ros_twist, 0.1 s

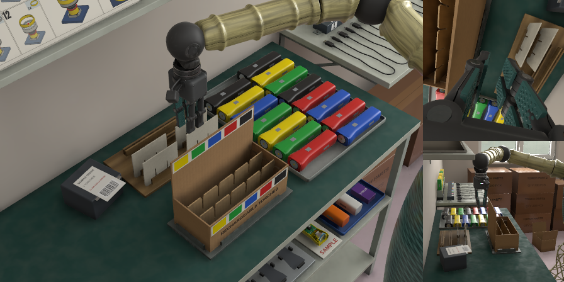R 739 149 1049, -2 0 -100, 100 6 -2, 22. Base. Camera -190 893 2108, 54 -48 -69, -66 -75 -1

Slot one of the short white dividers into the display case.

twist: {linear: {x: 0.188, y: 0.037, z: -0.206}, angular: {x: 0.00, y: 0.00, z: 0.00}}
gripper: {position: 0.022}
cmd_vel: {linear: {x: 0.000, y: 0.000}, angular: {z: 0.00}}
